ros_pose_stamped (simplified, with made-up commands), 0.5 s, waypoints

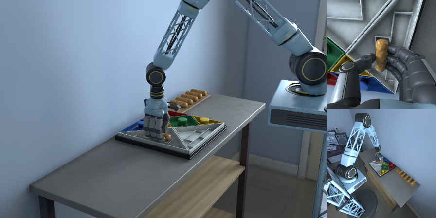R 634 149 49, -2 -11 -99, 16 98 -11, 26, tips 0 -26 176, 30 23 178, 0 23 178, -30 23 178. Camera -6 1749 805, 34 -87 -35, -93 -36 0
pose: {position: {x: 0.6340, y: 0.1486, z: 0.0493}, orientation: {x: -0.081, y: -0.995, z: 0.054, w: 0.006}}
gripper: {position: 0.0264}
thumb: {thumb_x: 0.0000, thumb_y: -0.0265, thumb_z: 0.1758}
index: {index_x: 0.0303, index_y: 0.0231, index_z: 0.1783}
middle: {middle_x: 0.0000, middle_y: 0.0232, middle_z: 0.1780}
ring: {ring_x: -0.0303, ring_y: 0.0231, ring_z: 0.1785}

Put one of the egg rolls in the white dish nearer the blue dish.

pose: {position: {x: 0.6340, y: 0.1486, z: 0.0497}, orientation: {x: -0.081, y: -0.995, z: 0.054, w: 0.006}}
gripper: {position: 0.0283}
thumb: {thumb_x: 0.0000, thumb_y: -0.0276, thumb_z: 0.1759}
index: {index_x: 0.0303, index_y: 0.0241, index_z: 0.1783}
middle: {middle_x: 0.0000, middle_y: 0.0242, middle_z: 0.1780}
ring: {ring_x: -0.0303, ring_y: 0.0242, ring_z: 0.1785}
